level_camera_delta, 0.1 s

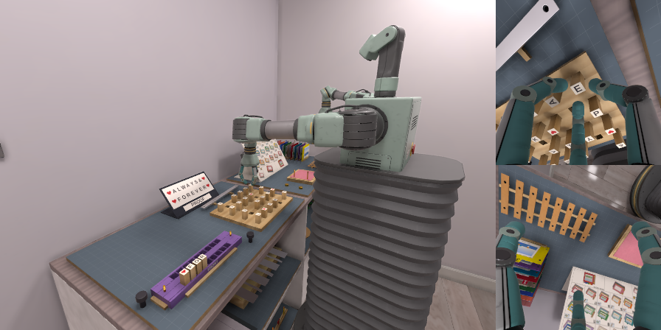R 514 213 1547, 0 100 0, -64 0 -76, 142, tips 0 -82 147, 71 41 147, -71 41 147. L 6 410 1099, 0 100 0, 56 0 83, 33, tips 0 24 146, 21 -13 146, -21 -12 147. Base. Camera 492, -1 28 96, 100 2 0

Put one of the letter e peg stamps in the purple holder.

R500500500t500500500i500500500m500500500 L500516499500501500492t500496500i496503500m504502500 B500500500
